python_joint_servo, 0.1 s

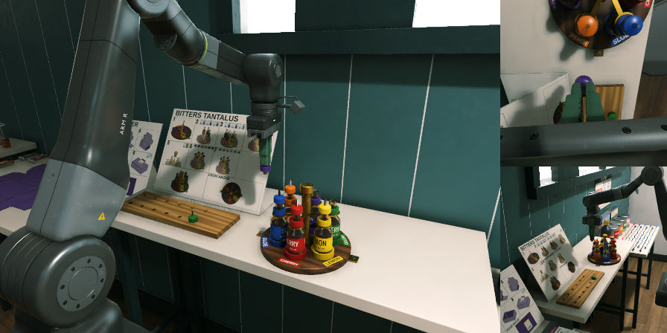R joints -1 35 73 0 73 87, 595 -55 199, 0 0 -100, -100 -7 0, 5. Torso joints 476. Base. Camera -147 -441 494, 81 47 -35, 49 -87 -2
arm.servo_j([-0.017, 0.605, 1.267, 0.003, 1.266, 1.519])
arm.gripper.move(0.005)
torso.move(0.476)
base.move(0.000, 0.000, 0.000)

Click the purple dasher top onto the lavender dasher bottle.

arm.servo_j([0.076, 0.631, 1.186, -0.001, 1.320, 1.427])
arm.gripper.move(0.000)
